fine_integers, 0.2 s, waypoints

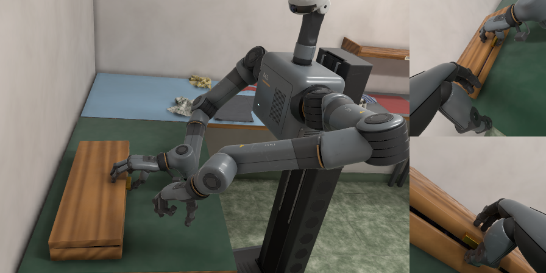R 612 -7 875, 58 -10 -81, 80 -12 58, 50, tips 17 14 124, 27 80 125, 6 81 125, -13 40 67. L 502 274 962, 1 0 -100, -71 70 0, 59, tips 17 -9 123, 27 -85 124, 6 -85 124, -13 -40 67. Camera 715 984 1625, -31 -82 -48, -95 29 12
61161,-723,87469,19826,16993,5380,5002,1656,1400,12377,2659,8025,12453,560,8079,12464,-1311,4033,6699,50164,27375,96207,-12093,28933,-9,5947,1651,-908,12347,2707,-8517,12411,560,-8494,12426,-1311,-4036,6669

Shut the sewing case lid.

61164,-714,87047,19856,17044,5283,5118,1658,1318,12377,2644,8059,12454,560,8117,12386,-1317,4032,6711,50172,27377,96198,-12090,28935,-7,5980,1659,-884,12345,2733,-8535,12412,560,-8557,12428,-1313,-4036,6680
